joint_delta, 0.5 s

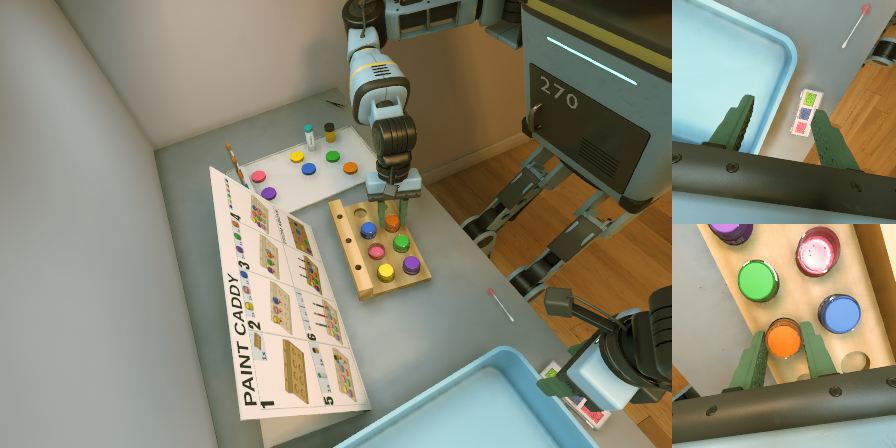R joints 108 32 -102 108 -105 61 10, 473 -68 38, 11 25 -96, 93 -37 1, 35. L joints 87 65 -52 112 88 -99 144, 457 338 170, 2 -14 -99, -98 -20 1, 60. Torso joints 410. Base. Camera 748 329 683, -20 -56 -80, -90 43 -8

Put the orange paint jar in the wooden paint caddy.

R494499498497494495499512 B500500500
